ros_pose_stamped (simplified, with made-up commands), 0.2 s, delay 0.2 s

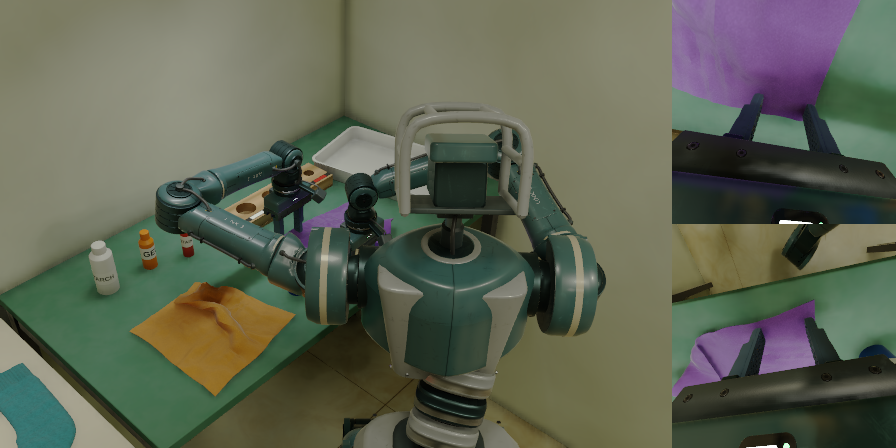R 277 166 28, 0 0 -100, -81 59 0, 50. L 405 339 27, 1 0 -100, -80 60 0, 51. Base. Camera -979 115 1073, 80 7 -59, 8 -100 -1
right_pose: {position: {x: 0.2767, y: 0.1658, z: 0.0276}, orientation: {x: -0.452, y: 0.892, z: 0.002, w: 0.001}}
right_gripper: {position: 0.0502}
left_pose: {position: {x: 0.4046, y: 0.3387, z: 0.0269}, orientation: {x: -0.449, y: 0.893, z: 0.001, w: 0.003}}
left_gripper: {position: 0.0505}
base: {forward: 0.0000, left: 0.0000, turn_left: 0.000}

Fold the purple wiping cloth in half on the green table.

right_pose: {position: {x: 0.2764, y: 0.1658, z: 0.0183}, orientation: {x: -0.451, y: 0.893, z: 0.002, w: 0.001}}
left_pose: {position: {x: 0.4046, y: 0.3392, z: 0.0168}, orientation: {x: -0.450, y: 0.893, z: 0.000, w: 0.003}}
